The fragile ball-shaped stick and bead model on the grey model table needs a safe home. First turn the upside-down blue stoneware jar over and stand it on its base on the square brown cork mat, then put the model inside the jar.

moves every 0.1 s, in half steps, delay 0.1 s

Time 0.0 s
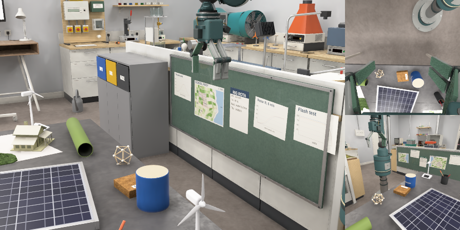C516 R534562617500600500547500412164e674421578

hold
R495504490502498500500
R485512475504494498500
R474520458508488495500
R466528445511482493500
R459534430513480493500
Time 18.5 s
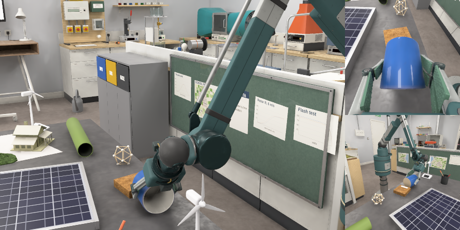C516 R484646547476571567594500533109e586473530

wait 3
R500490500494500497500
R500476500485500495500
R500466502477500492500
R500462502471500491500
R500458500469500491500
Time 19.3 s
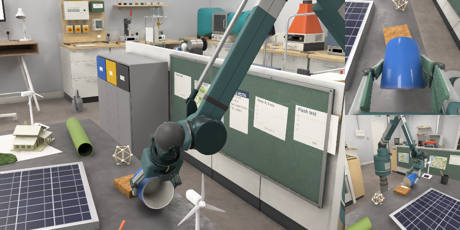C516 R484642546481580557594499533109e589467535

R502456500469500491500
R502464500475500492500
R500474502481498496500
R500484500492498499500
R500492502498500500500
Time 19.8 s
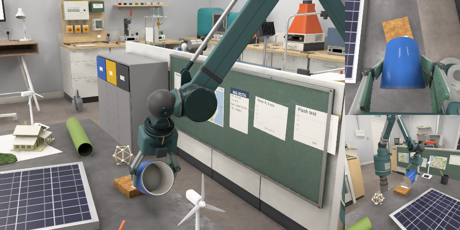C516 R484634546487592536594500534109e597456547

hold
hold
R500486500492502497500
R498478504483506494500
R493474513475508492500
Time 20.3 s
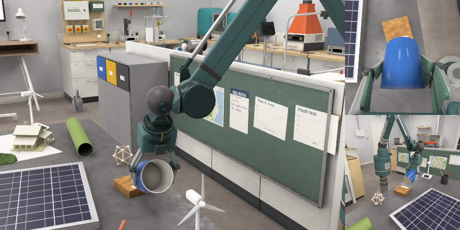C516 R484633547490594532595500532109e598455549

R488474521471510493500
R485474532467510491500
R480478538465510491500
R474486545465512493500
R473492549465512493500
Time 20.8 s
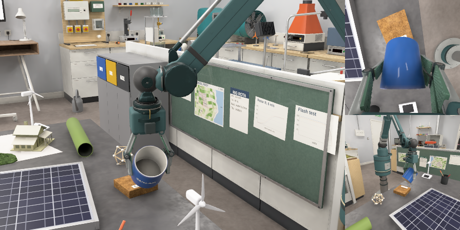C516 R480628554500600503597499523109e599452562

R471496553465512495500
R471498555467510495500
R473500553467510495500
R471504553465512495500
R473506551466512497500
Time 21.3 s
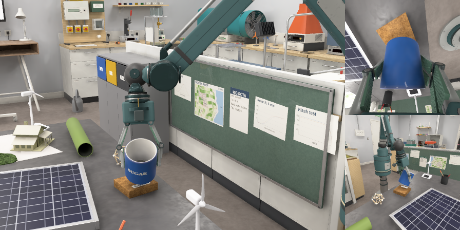C516 R472628567504595470599500513109e591458579

R476508545466512497500
R482510538466510497500
R483514532466510499500
R490514521468510499500
R495514513474508499500
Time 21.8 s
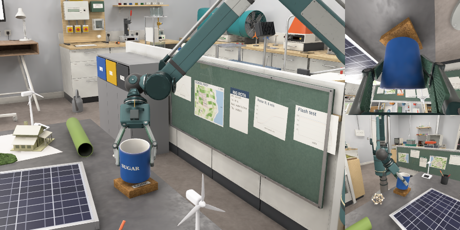C516 R466632578501580440600500502109e581470596

R499512506482506500500
R498512502488504499500
R500512502
R500510502498500500500
hold
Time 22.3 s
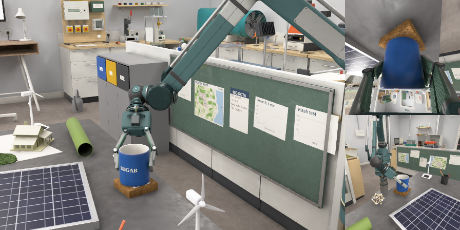C516 R466637579499571429600500498109e576478603

R500502502
hold
hold
R500504500500500502530
hold
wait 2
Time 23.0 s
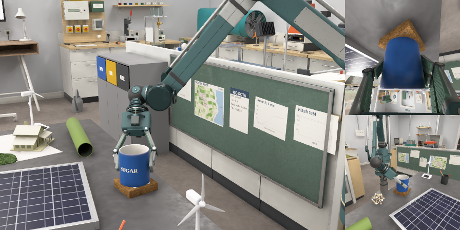C516 R466637579499571429600499498111e576479604

hold
hold
hold
hold
R499486514502500500500
R497472532506502499500
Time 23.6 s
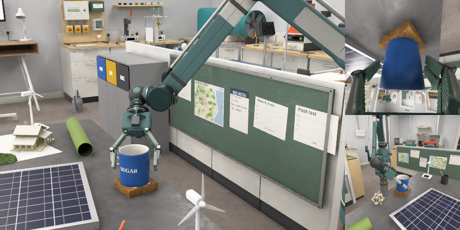C516 R466637579498571429600500498139e576479604

R495462551512508497500
R488460563520512496500
R481460576526512495500
R476462585529514493500
R471468591529516493500
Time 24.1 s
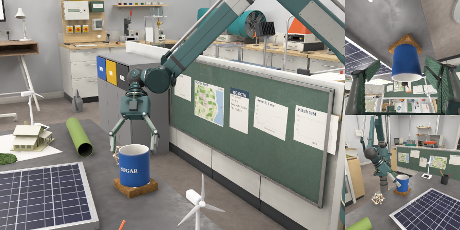C516 R463627596496581442599497489139e583471605

R467474592530516495460
R463482592532516495460
R461486590534516495460
R463492588534516495500
R464498580534516495460
